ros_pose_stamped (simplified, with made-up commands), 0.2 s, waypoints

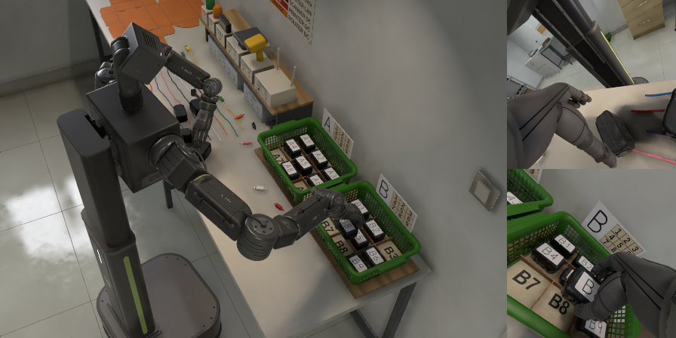R 501 -483 942, 0 0 -100, 98 -18 0, 45, tips 13 9 104, 17 67 105, 3 68 105, -11 68 102, -23 66 92. L 358 166 894, 0 0 -100, 85 52 0, 81, tips 13 12 103, 17 -87 105, 3 -91 104, -10 -92 102, -24 -89 85. Base. Camera -399 -1187 2370, 41 55 -73, 81 -59 1
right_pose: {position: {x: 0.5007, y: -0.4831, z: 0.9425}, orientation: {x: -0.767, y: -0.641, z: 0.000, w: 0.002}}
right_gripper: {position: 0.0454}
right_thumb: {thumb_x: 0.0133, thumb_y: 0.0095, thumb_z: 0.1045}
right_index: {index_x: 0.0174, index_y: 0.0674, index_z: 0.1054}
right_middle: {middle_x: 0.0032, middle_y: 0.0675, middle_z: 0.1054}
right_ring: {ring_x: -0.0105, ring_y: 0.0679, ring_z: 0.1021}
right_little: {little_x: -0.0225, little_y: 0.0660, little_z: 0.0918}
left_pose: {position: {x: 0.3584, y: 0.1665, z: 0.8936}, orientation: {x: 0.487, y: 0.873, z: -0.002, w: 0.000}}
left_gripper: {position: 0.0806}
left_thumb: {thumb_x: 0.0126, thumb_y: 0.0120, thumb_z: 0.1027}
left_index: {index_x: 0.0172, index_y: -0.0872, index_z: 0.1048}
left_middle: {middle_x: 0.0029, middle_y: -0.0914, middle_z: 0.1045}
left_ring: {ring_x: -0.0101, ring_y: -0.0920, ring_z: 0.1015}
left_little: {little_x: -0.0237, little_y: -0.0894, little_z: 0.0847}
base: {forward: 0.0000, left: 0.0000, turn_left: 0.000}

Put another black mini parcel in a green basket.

right_pose: {position: {x: 0.5017, y: -0.4810, z: 0.9075}, orientation: {x: -0.760, y: -0.650, z: 0.009, w: 0.004}}
right_gripper: {position: 0.0309}
right_thumb: {thumb_x: 0.0132, thumb_y: 0.0280, thumb_z: 0.1018}
right_index: {index_x: 0.0171, index_y: 0.0574, index_z: 0.1044}
right_middle: {middle_x: 0.0034, middle_y: 0.0617, middle_z: 0.1044}
right_ring: {ring_x: -0.0107, ring_y: 0.0659, ring_z: 0.1023}
right_little: {little_x: -0.0222, little_y: 0.0651, little_z: 0.0918}
left_pose: {position: {x: 0.3589, y: 0.1677, z: 0.8582}, orientation: {x: 0.488, y: 0.873, z: -0.002, w: 0.001}}
left_thumb: {thumb_x: 0.0126, thumb_y: 0.0121, thumb_z: 0.1029}
left_index: {index_x: 0.0173, index_y: -0.0903, index_z: 0.1035}
left_little: {little_x: -0.0240, little_y: -0.0889, little_z: 0.0850}
base: {forward: -0.0001, left: 0.0001, turn_left: 0.000}
